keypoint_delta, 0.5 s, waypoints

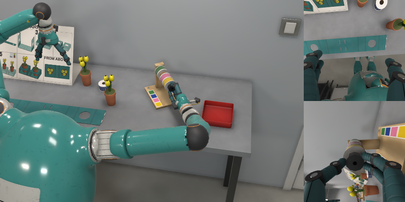R 70 1146 1379, -34 1 94, 2 100 0, 30, tips 0 -24 145, 12 22 146, -12 23 146. L -457 983 1397, 0 100 0, 95 0 -32, 126, tips 0 75 145, 12 -74 147, -12 -74 147. Base. Camera 1272, -1 66 75, 100 2 0

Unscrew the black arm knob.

R500500500500484500500516500t500492500i500509500m500508500 L500500500 B500500500
